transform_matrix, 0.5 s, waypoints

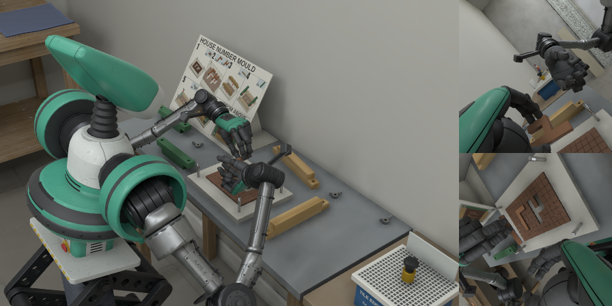R 383 -61 168, -21 98 6, 31 13 -94, 24, tips 15 27 124, 24 66 126, 6 66 125, -10 41 66, -21 39 60. L 485 -17 134, 5 -60 -80, 4 80 -59, 35, tips 15 -20 124, 24 -70 126, 7 -70 125, -10 -43 56, -22 -42 51. Base. Camera -401 -1174 1089, 49 68 -55, 81 -59 0
right matrix: 0.928 0.311 -0.207 0.383 0.175 0.127 0.976 -0.061 0.330 -0.942 0.063 0.168; gripper: 0.024; thumb: 0.015 0.027 0.124; index: 0.024 0.066 0.126; middle: 0.006 0.066 0.125; ring: -0.010 0.041 0.066; little: -0.021 0.039 0.060
left matrix: -0.998 0.041 0.055 0.485 0.000 0.803 -0.595 -0.017 -0.068 -0.594 -0.802 0.134; gripper: 0.035; thumb: 0.015 -0.020 0.124; index: 0.024 -0.070 0.126; middle: 0.007 -0.070 0.125; ring: -0.010 -0.043 0.056; little: -0.022 -0.042 0.051
base: 0.000 0.000 0.000

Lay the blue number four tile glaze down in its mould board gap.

right matrix: 0.928 0.309 -0.208 0.383 0.175 0.129 0.976 -0.061 0.329 -0.942 0.065 0.168; gripper: 0.025
left matrix: -0.994 0.024 0.107 0.495 -0.005 0.964 -0.266 -0.028 -0.109 -0.265 -0.958 0.089; gripper: 0.020; thumb: 0.016 -0.033 0.122; index: 0.023 -0.063 0.124; middle: 0.006 -0.064 0.123; little: -0.021 -0.041 0.051
